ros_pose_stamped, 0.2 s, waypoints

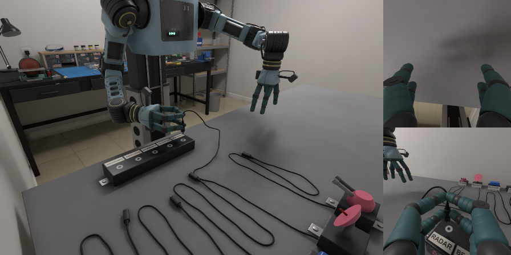R 359 -261 99, 93 37 -2, 37 -93 1, 0, tips 19 -6 128, 19 4 127, -19 11 129, -19 -10 129. L 497 61 97, 0 0 -100, 0 -100 0, 112, tips 19 66 131, 19 -66 131, -19 -66 131, -19 66 131. Base. Camera 742 -681 349, -57 70 -43, 77 63 1
right_pose: {position: {x: 0.3592, y: -0.2612, z: 0.0989}, orientation: {x: -0.702, y: -0.136, z: -0.687, w: 0.128}}
right_gripper: {position: 0.0000}
right_thumb: {thumb_x: 0.0187, thumb_y: -0.0060, thumb_z: 0.1276}
right_index: {index_x: 0.0186, index_y: 0.0037, index_z: 0.1270}
right_middle: {middle_x: -0.0186, middle_y: 0.0106, middle_z: 0.1288}
right_ring: {ring_x: -0.0186, ring_y: -0.0103, ring_z: 0.1289}
left_pose: {position: {x: 0.4970, y: 0.0612, z: 0.0967}, orientation: {x: -1.000, y: 0.000, z: 0.001, w: 0.001}}
left_gripper: {position: 0.1117}
left_thumb: {thumb_x: 0.0186, thumb_y: 0.0661, thumb_z: 0.1310}
left_index: {index_x: 0.0186, index_y: -0.0661, index_z: 0.1310}
left_middle: {middle_x: -0.0186, middle_y: -0.0661, middle_z: 0.1310}
left_ring: {ring_x: -0.0186, ring_y: 0.0661, ring_z: 0.1310}
base: {forward: 0.0000, left: 0.0000, turn_left: 0.000}

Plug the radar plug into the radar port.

right_pose: {position: {x: 0.3591, y: -0.2613, z: 0.0989}, orientation: {x: -0.703, y: -0.136, z: -0.686, w: 0.129}}
right_thumb: {thumb_x: 0.0186, thumb_y: 0.0190, thumb_z: 0.1103}
right_index: {index_x: 0.0186, index_y: -0.0306, index_z: 0.0958}
right_middle: {middle_x: -0.0186, middle_y: -0.0312, middle_z: 0.0932}
right_ring: {ring_x: -0.0186, ring_y: 0.0314, ring_z: 0.0928}
left_pose: {position: {x: 0.4970, y: 0.0611, z: 0.0967}, orientation: {x: -1.000, y: 0.000, z: 0.001, w: 0.001}}
base: {forward: -0.0001, left: -0.0002, turn_left: 0.000}
